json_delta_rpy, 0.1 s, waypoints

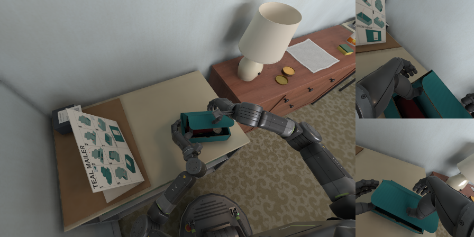R 540 27 1002, 7 21 -98, 99 -9 5, 53, tips 15 13 124, 21 80 125, 4 81 125, -13 81 122, -28 83 109. L 554 146 936, 83 -50 -25, -52 -85 0, 42, tips 16 -18 124, 21 -75 125, 4 -75 125, -12 -76 122, -27 -78 109. Base. Camera 211 286 1629, 48 -14 -87, -23 -97 4

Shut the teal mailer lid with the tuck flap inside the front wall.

{"right": {"position": {"x": -0.2, "y": -0.2, "z": 0.3}, "rotation": {"roll": 0.0, "pitch": -0.1, "yaw": 0.0}, "grip": 0.54, "thumb": {"thumb_x": -1.0, "thumb_y": 1.1, "thumb_z": 1.0}, "index": {"index_x": 0.0, "index_y": 0.0, "index_z": -0.2}, "middle": {"middle_x": 0.0, "middle_y": 0.1, "middle_z": 0.0}, "ring": {"ring_x": 0.0, "ring_y": 0.4, "ring_z": 0.0}, "little": {"little_x": -0.2, "little_y": -0.2, "little_z": 0.1}}, "left": {"position": {"x": -8.8, "y": 7.4, "z": 2.7}, "grip": 0.44, "thumb": {"thumb_x": 0.0, "thumb_y": -0.1, "thumb_z": 0.0}, "index": {"index_x": 0.0, "index_y": 0.6, "index_z": 0.0}, "middle": {"middle_x": 0.0, "middle_y": -0.1, "middle_z": 0.0}, "ring": {"ring_x": 0.1, "ring_y": 0.2, "ring_z": 0.2}}, "base": {"forward": 0.7, "left": 0.6, "turn_left": 0.0}}
